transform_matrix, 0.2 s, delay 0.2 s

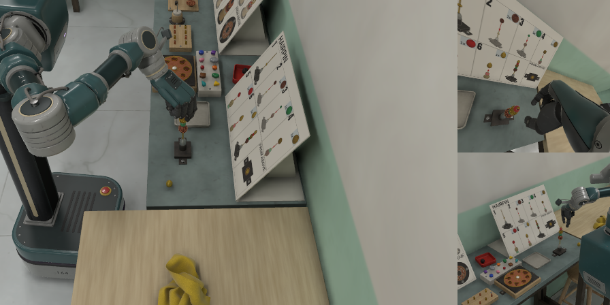R 469 -190 177, 0 0 -100, 92 -38 0, 16, tips 15 26 125, 15 68 125, 7 45 71, -10 39 63, -22 40 57. Base. Camera 560 -1099 1069, 4 66 -75, 100 4 8
matrix: 0.381 0.924 0.001 0.469 0.924 -0.381 0.000 -0.190 0.000 0.001 -1.000 0.177; gripper: 0.016; thumb: 0.015 0.026 0.125; index: 0.015 0.068 0.125; middle: 0.007 0.045 0.071; ring: -0.010 0.039 0.063; little: -0.022 0.040 0.057
base: 0.000 0.000 0.000

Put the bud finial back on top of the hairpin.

matrix: 0.202 0.979 -0.004 0.457 0.979 -0.202 -0.001 -0.251 -0.002 -0.004 -1.000 0.109; gripper: 0.018; thumb: 0.015 0.024 0.125; index: 0.015 0.069 0.125; middle: 0.006 0.044 0.072; ring: -0.010 0.039 0.065; little: -0.021 0.039 0.059
